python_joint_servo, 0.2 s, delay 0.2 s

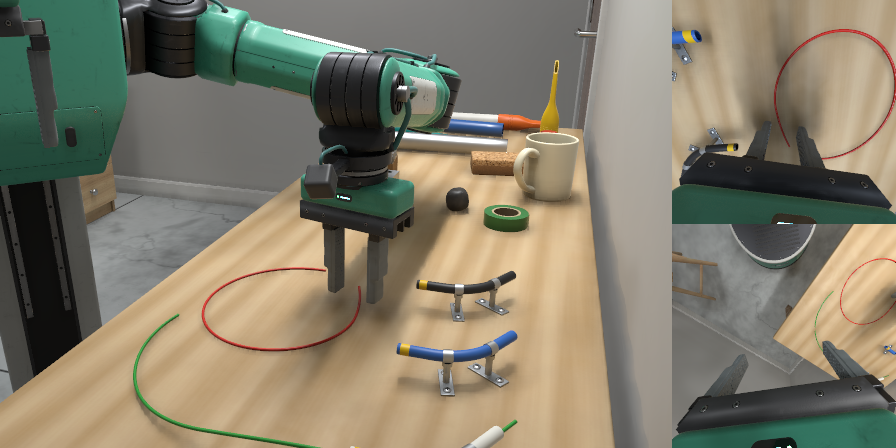R joints 96 18 -71 89 -84 110 -107, 577 -28 1042, 0 0 -100, 0 100 0, 110. L joints 68 54 -64 104 79 -101 168, 575 309 843, 0 0 -100, -86 -51 0, 38. Torso joints 514. Camera 1121 17 1153, -84 41 -36, 44 90 0
right.servo_j([1.679, 0.312, -1.248, 1.555, -1.470, 1.927, -1.864])
right.gripper.move(0.110)
left.servo_j([1.188, 0.934, -1.115, 1.821, 1.386, -1.757, 2.928])
left.gripper.move(0.038)
torso.move(0.514)

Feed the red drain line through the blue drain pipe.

left.servo_j([1.177, 0.934, -1.119, 1.804, 1.374, -1.742, 2.911])
